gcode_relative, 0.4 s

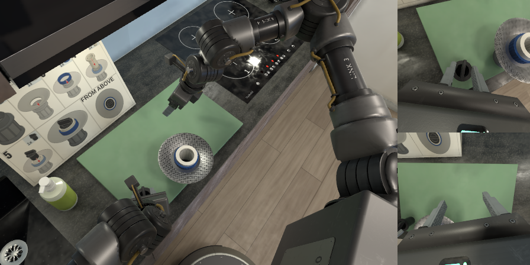R 558 -361 1060, 37 3 -93, 10 -100 1, 85. L 473 -88 992, 44 -42 -79, -69 -72 0, 36. Camera 305 58 1722, 17 -48 -86, -85 -52 12

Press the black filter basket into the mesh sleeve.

T2 G91 G1 X0.3 Y-0.6 Z-8.0
